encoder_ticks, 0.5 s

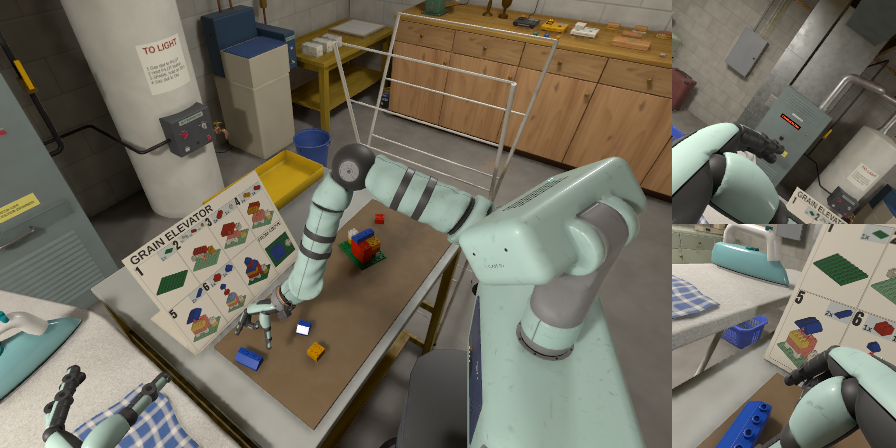R joints 114 36 -144 103 163 36 9, 554 -94 72, 11 54 -84, 98 -19 0, 53, tips 13 -6 105, 12 83 106, 5 36 62. L joints 52 86 -16 113 112 -36 97, 508 207 495, 17 -98 -13, -98 -18 3, 81, tips 13 10 103, 18 -89 104, 3 -89 105. Torso joints 262. Base. Camera 228 335 893, 19 -71 -68, -97 -24 -1
3340,2462,409,3215,3906,2454,2152,53,13,-6,105,12,83,106,5,36,62,2645,3024,1862,3330,3318,1638,3146,81,13,10,103,18,-89,104,3,-89,105,262,0,0,2048

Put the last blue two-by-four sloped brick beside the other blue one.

3294,2416,418,3167,3913,2473,2151,54,13,-5,105,12,84,105,6,37,62,2645,3024,1862,3330,3318,1638,3146,81,13,10,103,18,-89,104,3,-89,105,262,0,0,2048
